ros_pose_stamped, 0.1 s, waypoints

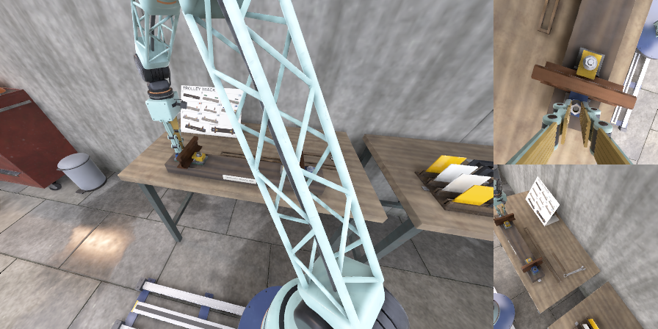R 783 271 133, 0 0 -100, -93 36 0, 18. Base. Head -20 42. Camera 59 182 597, 70 -25 -66, -34 -94 0
pose: {position: {x: 0.7831, y: 0.2706, z: 0.1330}, orientation: {x: -0.566, y: 0.825, z: 0.000, w: 0.001}}
gripper: {position: 0.0179}
base: {forward: 0.0000, left: 0.0000, turn_left: 0.000}
head: {pan: -0.344, tilt: 0.727}

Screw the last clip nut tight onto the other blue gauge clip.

pose: {position: {x: 0.7830, y: 0.2703, z: 0.1327}, orientation: {x: -0.338, y: 0.941, z: -0.001, w: 0.001}}
gripper: {position: 0.0000}
base: {forward: -0.0001, left: -0.0002, turn_left: 0.000}
head: {pan: -0.333, tilt: 0.726}
